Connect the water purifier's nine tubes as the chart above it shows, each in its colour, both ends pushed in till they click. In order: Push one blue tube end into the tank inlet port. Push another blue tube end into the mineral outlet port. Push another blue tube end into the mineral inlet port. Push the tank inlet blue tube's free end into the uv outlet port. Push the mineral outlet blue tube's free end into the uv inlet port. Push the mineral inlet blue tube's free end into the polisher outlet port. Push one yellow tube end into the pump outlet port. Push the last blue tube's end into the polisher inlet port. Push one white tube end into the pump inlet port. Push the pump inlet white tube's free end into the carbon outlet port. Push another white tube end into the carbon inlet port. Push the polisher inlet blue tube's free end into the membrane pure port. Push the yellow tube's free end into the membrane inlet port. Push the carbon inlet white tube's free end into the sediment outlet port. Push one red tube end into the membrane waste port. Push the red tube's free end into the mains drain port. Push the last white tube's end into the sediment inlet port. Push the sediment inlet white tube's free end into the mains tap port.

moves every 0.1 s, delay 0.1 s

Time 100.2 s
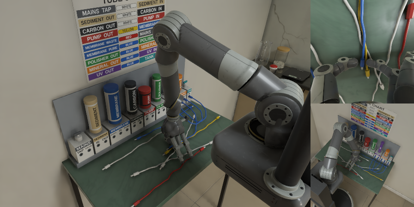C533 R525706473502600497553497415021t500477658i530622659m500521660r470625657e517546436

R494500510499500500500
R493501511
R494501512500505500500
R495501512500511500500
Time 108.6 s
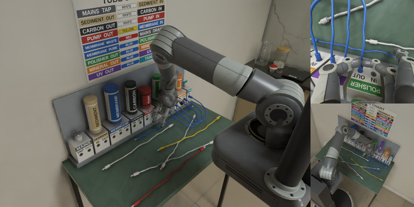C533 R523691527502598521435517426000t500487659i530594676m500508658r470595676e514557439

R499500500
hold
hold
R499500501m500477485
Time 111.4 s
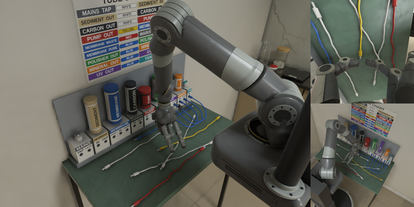C533 R515687471503600494546493412014t500480657i530625657m500517660r470623658e515535420

hold
R502509501
R504518503500499500500
R506525504
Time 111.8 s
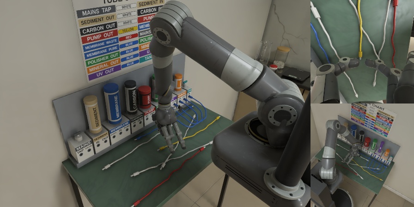C533 R516691471503600494547493412014t500480657i530625657m500517660r470623658e514538422

R507528504500499500500
R507530502
R505529502501499500500
R502523502
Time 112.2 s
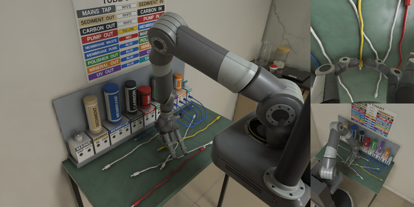C533 R518702472504600493548493412014t500480657i530625657m500517660r470623658e513546428

R501515500
R500508500
R500504500
R498502499t500503499i500498501m500497498r500500499
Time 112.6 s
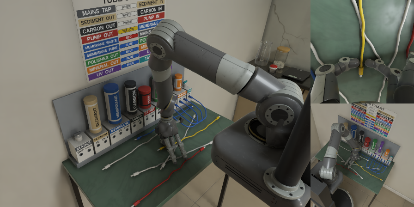C533 R519708473504600494548493413013t500481657i530625657m500517660r470623658e512552431

R497501498t500505498i500494505m500492496r500497502
R496500497t500509496i500493506m500485492r500495504
R497500498t500514493i500492506m500479488r500495504
R498500499t500514493i500492506m500481489r500496503
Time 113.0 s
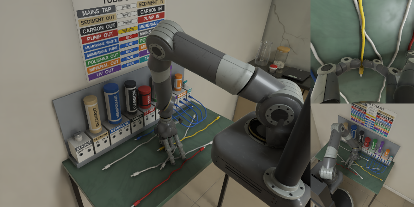C533 R517708472503600494548493413000t500486655i530619662m500509656r470615665e511552430

R499500499t500513494i500492506m500482490r500496503
R499499500t500513494i500492505m500482490r500497502
R499498500t500513493i500492505m500481489r500497502
R500495500t500514492i500492505m500480488
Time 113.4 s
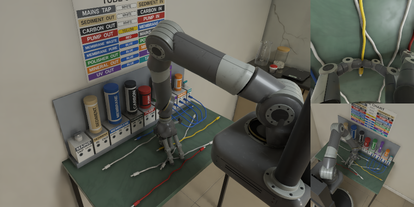C533 R517708471503600494548493413000t500489656i530609669m500508657r470610669e511552430

R500490500i500492505
R500480500t500514492i500492505m500479487
R500471500i500493503
R500471500t500515491i500496502
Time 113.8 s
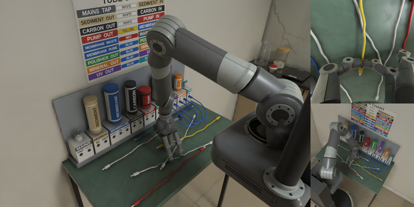C533 R517702472503600494548494413000t500489657i530600674m500507658r470606672e512548428

R501477500i500497501m500478486
R500488500i500498501
Rt500515490
R500500500
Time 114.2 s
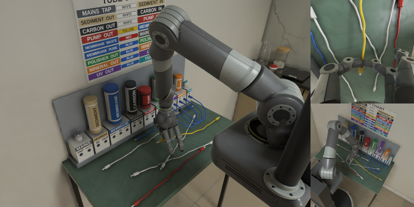C533 R517693471503600494548494413000t500489657i530596676m500508658r470606672e514540424

Ri500499500
R499497499
R493486494500499500500
R486473485500497500500
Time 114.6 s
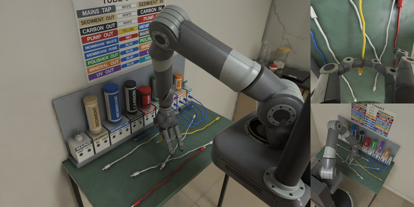C533 R516692471503600494548493413000t500489657i530594676m500508658r470606672e514540423

R474470472501495500500
R464474462501493500500
R457485455502492501500
R455495453502492501500
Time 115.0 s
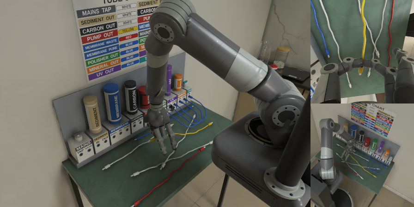C533 R503680458503600496556495417000t500489657i530594676m500508658r470606672e515531408

R454498452502492501500
R453496454502493502500
R452487459501495502500
R451477465501499501500
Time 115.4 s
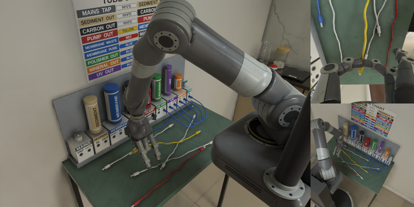C533 R483679437501600499564499424000t500489658i530594676m500507658r470606672e513530389

R451468472500503500500t500516489m500477484
R452462477500505500500
R452459481500506501500
R453459482500506500500
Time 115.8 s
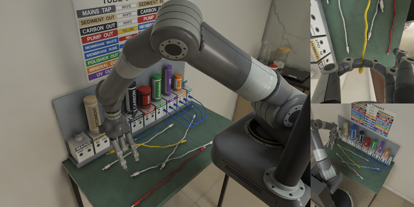C533 R461664425500600500561500421000t500489658i530594676m500507659r470606672e515529376

R452459481500506500500
R452459480499506500500
R452459481499506500500
R453459482500506500500
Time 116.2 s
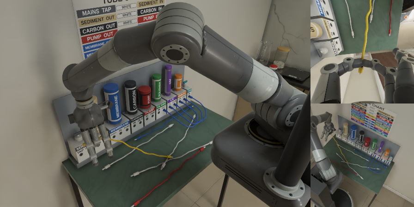C533 R440645416501600500553500415000t500489658i530595676m500507659r470606672e515530372

R453460482500506500500
R455461482500506501500
R461466485500506501500
R467471488499505500500
